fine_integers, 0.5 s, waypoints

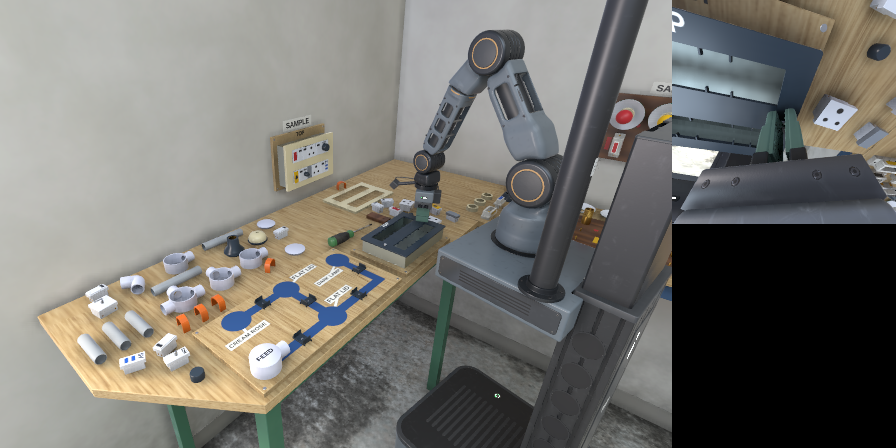R 386 -13 68, 1 -1 -100, 56 -83 1, 8. Base. Camera -288 922 626, 68 -57 -46, -65 -76 0
38618,-1317,6821,29973,9099,108,767,0,0,0

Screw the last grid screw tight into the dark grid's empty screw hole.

38632,-1132,6836,31131,3940,214,2266,6,0,3
